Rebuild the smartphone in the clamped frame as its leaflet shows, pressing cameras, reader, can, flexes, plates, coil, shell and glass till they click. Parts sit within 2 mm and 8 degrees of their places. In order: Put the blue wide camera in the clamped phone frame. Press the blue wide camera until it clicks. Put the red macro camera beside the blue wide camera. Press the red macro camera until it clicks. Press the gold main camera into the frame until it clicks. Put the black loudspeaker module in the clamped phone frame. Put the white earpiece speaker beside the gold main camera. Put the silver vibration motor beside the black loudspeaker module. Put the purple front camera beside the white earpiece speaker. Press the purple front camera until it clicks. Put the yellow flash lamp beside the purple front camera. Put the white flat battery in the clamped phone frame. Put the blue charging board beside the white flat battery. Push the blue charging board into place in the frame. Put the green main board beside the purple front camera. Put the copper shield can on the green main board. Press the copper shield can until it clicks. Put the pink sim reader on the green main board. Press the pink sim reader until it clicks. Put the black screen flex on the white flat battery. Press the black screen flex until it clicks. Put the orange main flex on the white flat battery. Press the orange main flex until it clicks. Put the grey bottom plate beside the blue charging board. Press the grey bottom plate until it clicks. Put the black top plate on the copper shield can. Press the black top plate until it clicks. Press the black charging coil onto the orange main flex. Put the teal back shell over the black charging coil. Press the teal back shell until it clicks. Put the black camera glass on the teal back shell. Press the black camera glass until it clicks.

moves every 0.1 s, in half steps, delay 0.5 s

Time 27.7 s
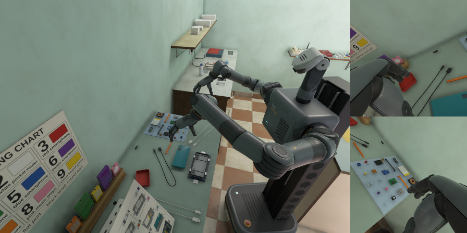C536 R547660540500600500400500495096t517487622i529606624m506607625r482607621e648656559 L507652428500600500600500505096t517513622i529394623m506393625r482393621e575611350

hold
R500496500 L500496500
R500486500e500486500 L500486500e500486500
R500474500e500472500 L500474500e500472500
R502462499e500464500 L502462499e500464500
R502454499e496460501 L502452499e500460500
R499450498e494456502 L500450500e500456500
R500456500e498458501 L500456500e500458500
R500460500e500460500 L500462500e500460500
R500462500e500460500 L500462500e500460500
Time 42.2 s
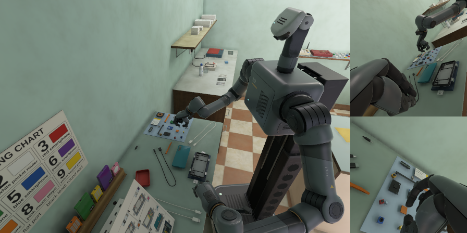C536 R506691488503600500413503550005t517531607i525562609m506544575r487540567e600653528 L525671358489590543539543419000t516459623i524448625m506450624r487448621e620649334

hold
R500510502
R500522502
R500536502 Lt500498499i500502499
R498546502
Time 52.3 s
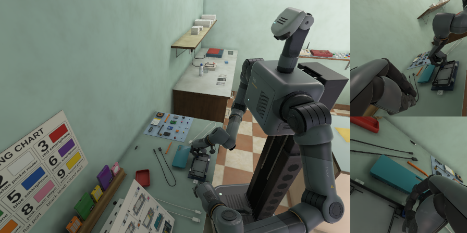C536 R529705439500600501412500548000t517540607i524552609m506544575r487540566e601664502 L525672358489590543539543419000t516459623i524448625m506450624r487448621e620649334

R500498500 Li500502500
R498488504t501502498i500499498m500499500r500500499
R495480508500498500500t500496500i500506500m500500503r500500503 Li500503499
R485484519500492500500t500491501i501511501m500500505r500500505 Lt500498499i500502499
R472492532500486500500t500492501i501510501m500501504 Li500502499
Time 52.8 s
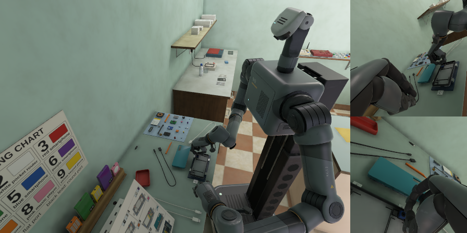C536 R529703440500600501412500548000t517540607i524550608m506544571r487540563e601664502 L525671358489590543538543419000t516459623i524448625m506450624r487448621e620649334

R459500549500480500500e486484557
R450504563498474500500i500501500r500500501e485478573
R441506576498470500500e485470581
R435506582500468500500
R433506582500466500500 Lt501497499
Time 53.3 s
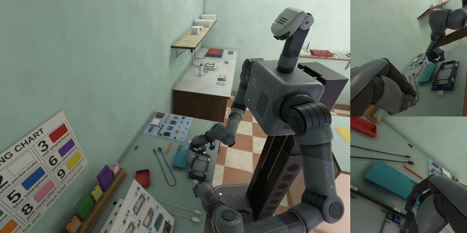C536 R527700442500600501411500545000t517537607i525555608m506543573r487540564e600663504 L525671358489590543538543419000t516459623i524448625m506450624r487448621e620649334

R433508582498466500500
R439506578498470500500
R444504570500474502500e477454554
R455506555500476502500
R469510540500482500500
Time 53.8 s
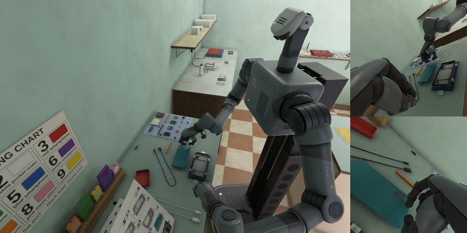C536 R511701462500600501402500518004t517531608i525560609m506544575r487540567e595654527 L525671359489590543538543419000t516459623i524448625m506450624r487448621e620649334

R482514525500490500500
R489518515
R496514504
R500506500
hold
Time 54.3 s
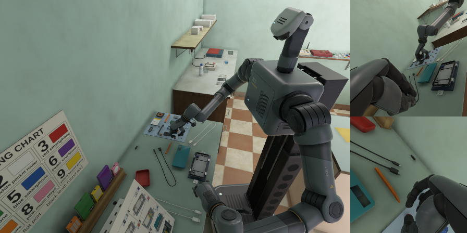C536 R496703481500600501400500492004t517531608i525560609m506544575r487540567e589643540 L525671359489590543539543419000t516459623i524448625m506450624r487448621e620649334

hold
R500506500500502500500
R502514502
R502516502500502500500
R500514502
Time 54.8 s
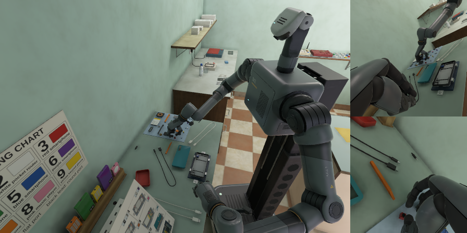C536 R494706483500600501401500489004t517531608i525560609m506544575r487540567e589643540 L525671358489590543539543419000t516459623i524448625m506450624r487448621e620649334

R500510500
hold
hold
hold
Rt500506500i499495500
hold
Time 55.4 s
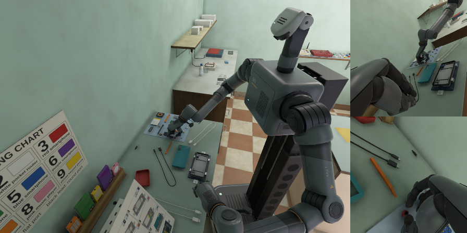C536 R494709484500600501400500490004t517531608i525560609m506544575r487540567e590644538 L525671358489590543538543419000t516459623i524448625m506450624r487448621e620649334

Ri499495500
Rt501499500i500499500
R500500502t501501499i500497498r500500499
Rt501503498i500496497m500500497r500500497
R500494500
R502484500t501504498i500496498m500500497r500500497
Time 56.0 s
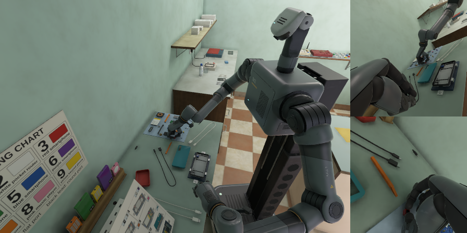C536 R494710483500600501400500490000t517536608i525557609m506544575r487540567e590644538 L525671358489590543538543419000t516459623i524448625m506450624r487448621e620649334

R504470496t501505498m500500497r500500497
R509462487i500495498m500500497r500500497
R516466475500506500500t501506497i500494497m500500497r500500497
R526480464500516500500
R537492448500524500500m500500497r500501497
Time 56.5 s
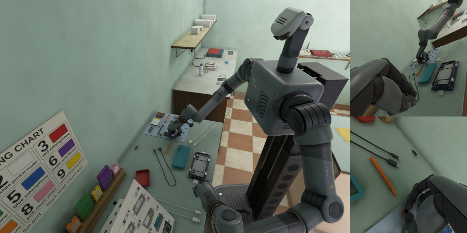C536 R494709484500600501400500490000t517535607i525556609m506544572r487540564e590644538 L525671358489590543539543419000t516459623i524448625m506450624r487448621e620649334

R548498433500528500500e513542449
R555498422500530500500e512544439
R559498416502532500500m500500497r500501499e511546429
R561498414502534500500e511546421
R561498416500534500500e511540417
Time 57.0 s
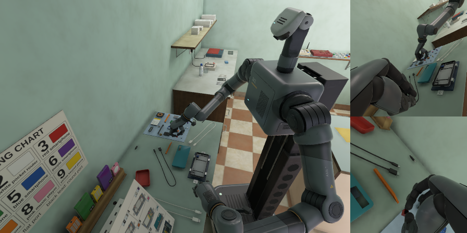C536 R498701477500600501400500498000t517535607i525556609m506544568r487540560e591645538 L525671359489590543539543419000t516459623i524448625m506450624r487448621e620649334

R557498420500530500500
R551498427500526500500
R544502437500524500500
R533504454500522498500
R522508469500514498500
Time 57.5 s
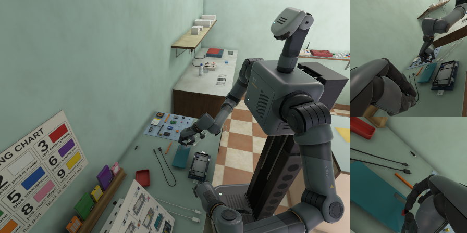C536 R516701453500600501405500532000t517535607i525556609m506544563r487542557e596660515 L525671358489590543539543419000t516459623i524448625m506450624r487448621e620649334

R515516481
R507516492
R502508498
hold
hold
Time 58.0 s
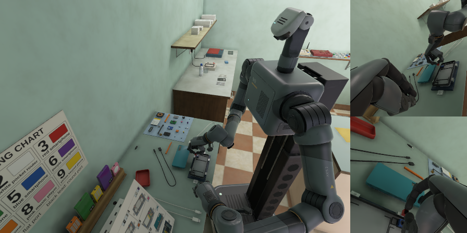C536 R527701437500600501414499551000t517535607i525556609m506544563r487542557e598664498 L525671358489590543538543419000t516459623i524448625m506450624r487448621e620649334

R500502502496498498500
R500504504492496499500
R502508504494496498500
R502510502e497498512
R500508500498498500500e495498508
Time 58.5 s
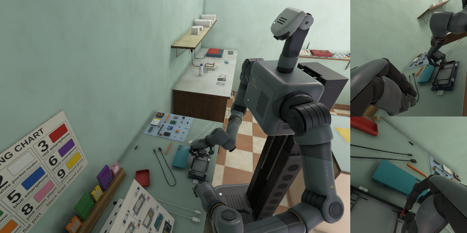C536 R528703436500600501414500551000t517535607i525556609m506544563r487542557e599664498 L525671358489590543538543419000t516459623i524448625m506450624r487448621e620649334

R498506500
R500504500
R500504500
hold
hold
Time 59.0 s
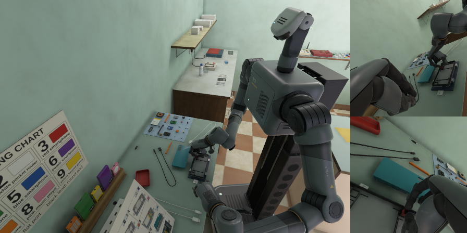C536 R528705437501600497413503549000t517535607i525556609m506544563r487542557e599664501 L525671359489590543538543419000t516459623i524448625m506450624r487448621e620649334

R500508500502498502500
R500514500504494504500
R502520500
R500524502
R500524502
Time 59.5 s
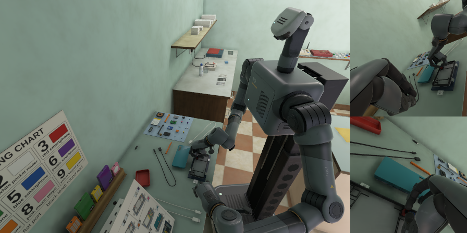C536 R528706437501600496413503548000t517535607i525556609m506544563r487542557e600664501 L525671358489590543538543419000t516459623i524448625m506450624r487448621e620649334

R500522502
R500510502
R500498502
R500496502
hold
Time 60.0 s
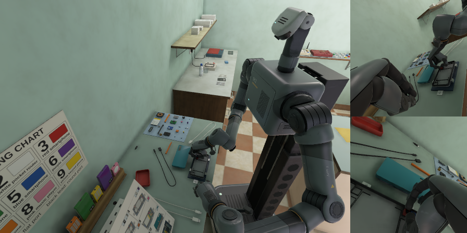C536 R528707436498600498411500546000t516535605i525556608m506544563r487542557e599664501 L526671359489590543538543419000t516459623i524448625m506450624r487448621e620649334

hold
hold
Rt501505498i499495497m500501500r500501499
Rt500502499i500498499m500501500r500501500
Rt500499500i500501500m500499500r500499500
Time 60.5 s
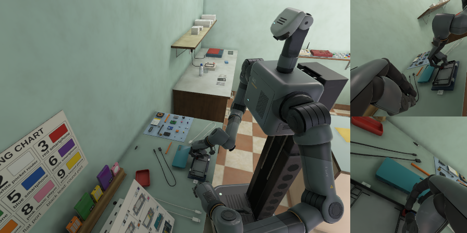C536 R528706436500600498411501546000t516535607i525556609m506544563r487542557e599664501 L525672358489590543539543419000t516459623i524448625m506450624r487448621e620649334

Rt500498500i500502500m500499500r500499501
Rt500497500i500503500
Ri500504500m500500504r500499504
Rt501498500m500499507r500499505
Rm500500508r500499506
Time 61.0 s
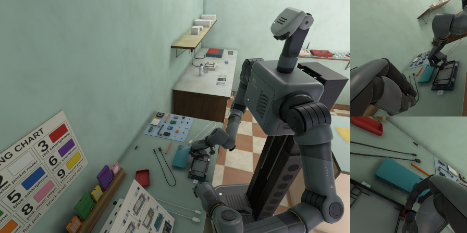C536 R528706437500600498411501546000t516535607i525556609m506545563r486542557e599664501 L525671358489590543539543419000t516459623i524448625m506450624r487448621e620649334

R500498500m500500506r500500505
R500492500t500500501m500501504r500500504
R500488500m500500503
R500492500m500500502
hold
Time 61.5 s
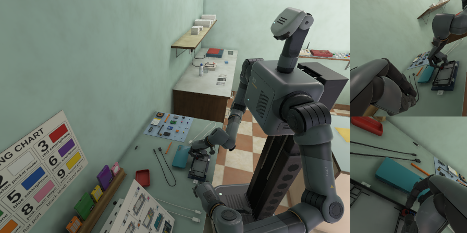C536 R528706437500600498411501546003t517532607i525560609m506543570r487540562e600664501 L525671358489590543538543419000t516459623i524448625m506450624r487448621e620649334

hold
R500498498504502500500t500505500i499495500
R500498498506504500500
R500502498504502500500i499495500
R500506500t500503500i499495500
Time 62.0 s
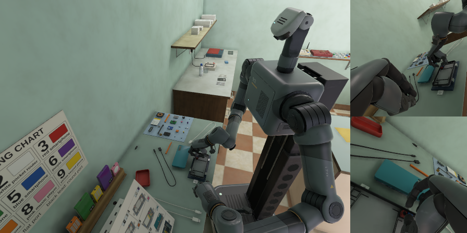C536 R528704437500600498411500546003t517532608i525560609m506543575r487540566e599664501 L525671358489590543538543419000t516459623i524448625m506450624r487448621e620649334

R500512500t500503500i499495500
R500518502t500504500
R502520502t500504500
R502524502
R500524504
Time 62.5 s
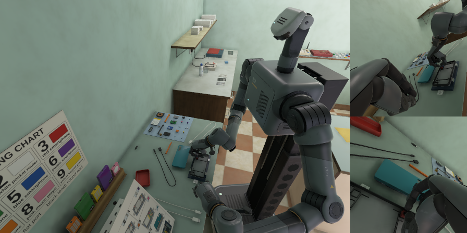C536 R528705436500600501412499547000t517537608i525554609m506543575r487540566e599664499 L525671358489590543539543419000t516459623i524448625m506450624r487448621e620649334

R500522504t501499500i500498499
R500508504t501502499i500496498m500500497r500500498
R500492504t501504499i500494498r500500497e494500502
R500482502m500500497
R500480500m500500497r500500497
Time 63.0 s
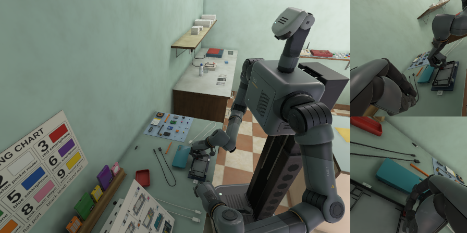C536 R528706436498600500412498547000t517540606i524552608m506543575r487540566e599664499 L526671358489590543538544419000t516459623i524448625m506450624r487448621e620649334

R502488500t501505498i500494497m500500497r500500497
Rm500500497r500500497
Rm500500497r500500497
Rt501506497m500500497
R500498500r500500498
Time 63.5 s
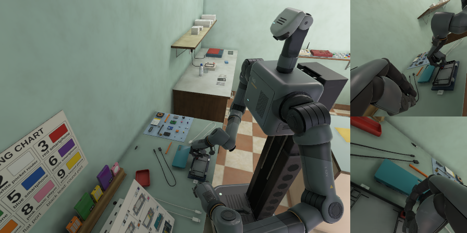C536 R528703436500600501412499547000t517540607i524550609m506544571r487541563e598664500 L525671358489590543539543419000t516459623i524448625m506450624r487448621e620649334

R498488502t501502499i500499498m500500501r500500501
R494480506500498500500t501496500i501507499m500500505r500500505
R483484515500492500500t500491501i501512500m500500506r500499506
R472490526500484500500i501511501m500501506r500500506
R458498539500478500500m500500504
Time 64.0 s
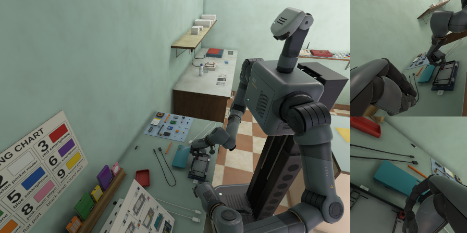C536 R528703436500600501412499547000t517539607i524550609m506544567r487541559e598664500 L525671358489590543539543419000t516459623i524448625m506450624r487448621e620649334

R447502550500472500500
R440504558500468500500m500500501e475476572
R434504564500466500500
R430504565500464500500
R430504565498464500500
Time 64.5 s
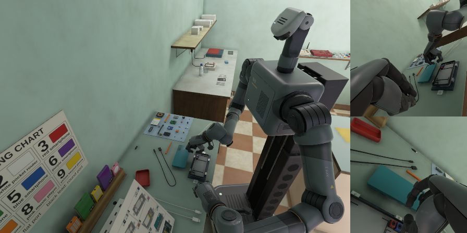C536 R523699440500600501408499540004t517532608i525561609m506544573r487540565e597663503 L525671358489590543538543419000t516459623i524448625m506450624r487448621e620649334

R432502565498464500500
R432504567500464500500
R430504565500464500500
R430506567500464500500e457444549
R432504567500464500500
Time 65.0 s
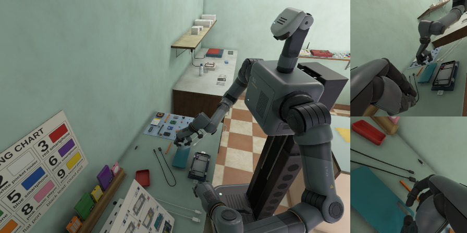C536 R505701457500600501400500509006t517530608i525563609m506544575r487540566e590656521 L525671359489590543539543419000t516459623i524448625m506450624r487448621e620649334

R432504565500464500500
R438504558500468500500
R445504552500472500500
R457504543498474500500
R468508530498480500500
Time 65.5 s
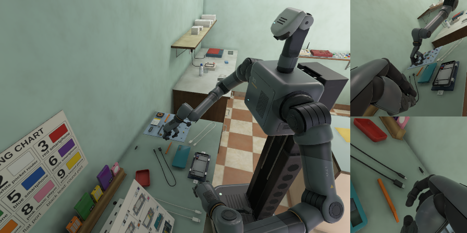C536 R484702477500600502404501470006t517530608i525563609m506544575r487540566e578640538 L525671358489590543538543419000t516459623i524448625m506450624r487448621e620649334

R481514519500490500500
R491518511
R496512504
hold
hold
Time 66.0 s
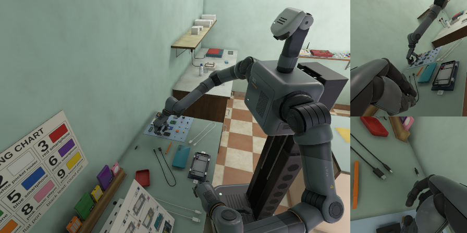C536 R471703490500600501415500448006t517530608i525563609m506544575r487540566e568630541 L525671358489590543539543419000t516459623i524448625m506450624r487448621e620649334

R500508502500502500500
R500514502500504500500
R502518502500504500500
R502516502
hold
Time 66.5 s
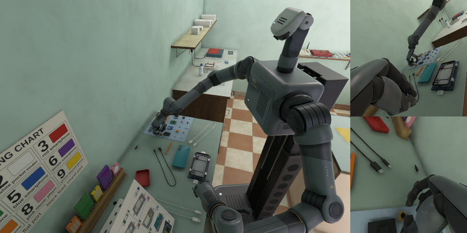C536 R468705492500600501416500446006t517530608i525563609m506544575r487540566e565629540 L525671358489590543539543419000t516459623i524448625m506450624r487448621e620649334

R500502500
hold
hold
Rt501503500i500497500
Rt500505500i499495500
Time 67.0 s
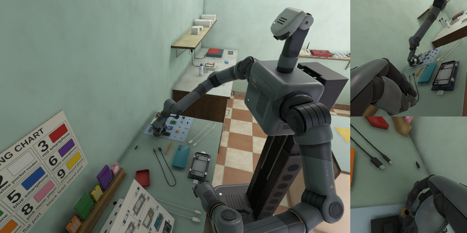C536 R469709492500600501415500448006t517530608i525563609m506544575r487540566e566631539 L525671358489590543539543419000t516459623i524448625m506450624r487448621e620649334

Ri499495500
Rt500503500i499495500
Rt501499499i500498499
Rt501502497i500497497m500500498r500500499
R500500500i500497497m500500497r500500497
R500490500t501505498i500496498m500500497
R502476500i500495498m500500497r500500497
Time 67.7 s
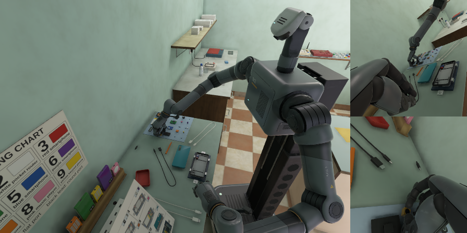C536 R469709492500600501415500448001t517534608i525559610m506544575r487540566e566631539 L525671358489590543538543419000t516459623i524448625m506450624r487448621e620649334

R508466495t501506498m500500497r500500497
R515462487498502500500i500494497m500500497r500500497
R525474480500512500500t501507498m500500497r500500497
R534490474500520500500
R546496463500526500500m500500497r500501497
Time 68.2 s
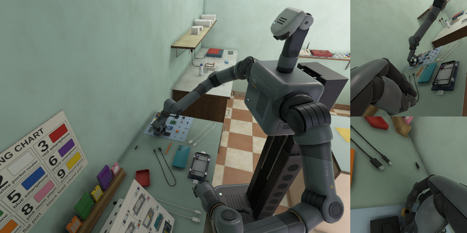C536 R469708492500600501415500448001t517533607i525558609m506544572r487540564e566631539 L525671358489590543539543419000t516459623i524448625m506450624r487448621e620649334

R557498452500530500500
R565500448500532500500m500500497
R569500445500534500500m500501498r500501499
R569498445500534500500
R571498445500534500500
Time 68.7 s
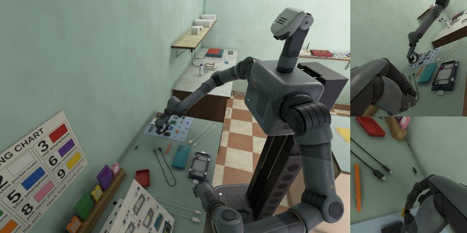C536 R477701486500600501408500460001t517534608i525558609m506544567r487541559e573634542 L525671359489590543539543419000t516459623i524448625m506450624r487448621e620649334

R571498445502534500500e533542460
R569500443502534500500e529540456
R569500443500534500500e529540448
R569498445500534498500e530538444
R571500445502534498500e528534440
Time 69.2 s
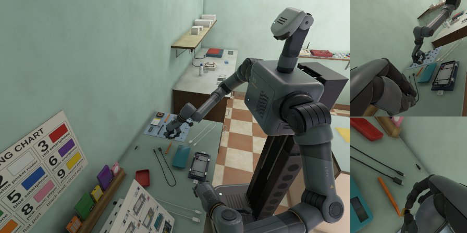C536 R494701472500600500401500488001t517534608i525558609m506545564r487542557e584645536 L525671358489590543538543419000t516459623i524448625m506450624r487448621e620649334

R569500445502534500500e526530438
R561500450500530500500
R553500456500526498500
R542502467502522498500
R533506476500518500500
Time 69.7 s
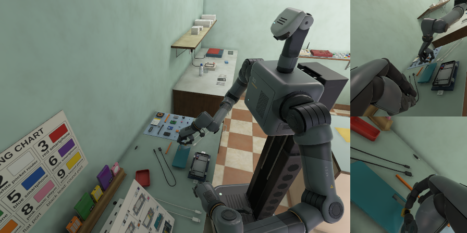C536 R513700457500600501402500521001t517534608i525558609m506545564r486542557e594656523 L525671358489590543538543419000t516459623i524448625m506450624r487448621e620649334

R521514485500510500500
R511518491
R506512496
hold
R500500500
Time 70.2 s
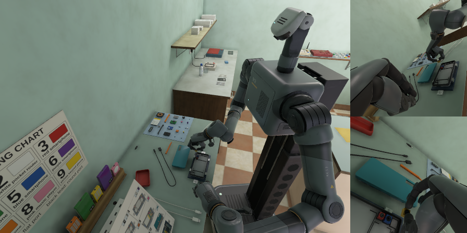C536 R528701445500600501411500546001t517534608i525558609m506545564r486542557e601662508 L525671358489590543538543419000t516459623i524448625m506450624r487448621e620649334

hold
R500500502500500498500
R498502500500502496500
R498504500497502492500
R498508500
R500510500500502496500
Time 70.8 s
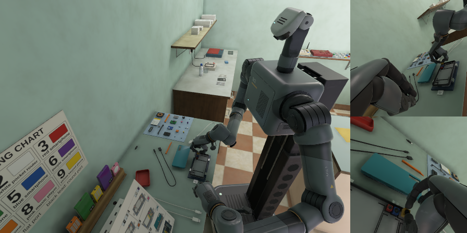C536 R530703443500600501412500548001t517534608i525558609m506545564r486542557e603663505 L525671358489590543538543419000t516459623i524448625m506450624r487448621e620649334

R500508500
R500506502500500500500
R500504500
hold
R500500500
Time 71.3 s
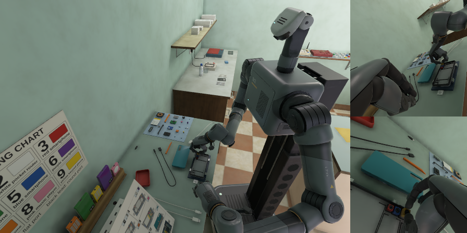C536 R530705443505600500413504549001t517534608i525558609m506545564r486542557e602663504 L525671358489590543539543419000t516459623i524448625m506450624r487448621e620649334

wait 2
R500510500502496502500
R500518500502492504500
R500524502 Lt500498499
R500530502
hold
